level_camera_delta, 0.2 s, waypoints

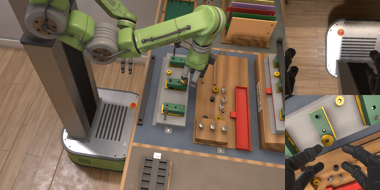R 173 776 600, -1 100 0, 53 0 85, 34, tips 18 -25 147, 18 25 147, -18 24 147, -18 -24 147. L -74 1090 955, 0 100 0, -16 0 -99, 126, tips 18 74 147, 18 -74 147, -18 -74 147, -18 74 147. Base. Camera 1692, -1 83 56, 100 1 0

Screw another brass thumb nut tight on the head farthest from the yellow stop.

R509502502500459500501t500500500i500500500m500500500r500500500 L500500500 B500500500
